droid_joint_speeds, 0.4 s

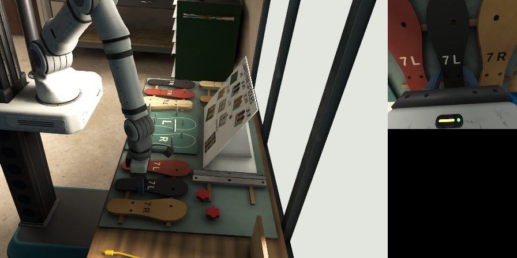R joints 39 43 117 1 19 -41, 418 -291 30, 1 0 -100, 2 -100 0, 52. Torso joints 536. Base. Camera 578 -1077 811, -1 82 -57, 100 5 6

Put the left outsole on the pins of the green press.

[-0.10, -0.41, 0.16, -0.01, 0.25, 0.11, 0.57, 0.000, 0.000, 0.000, 0.000]
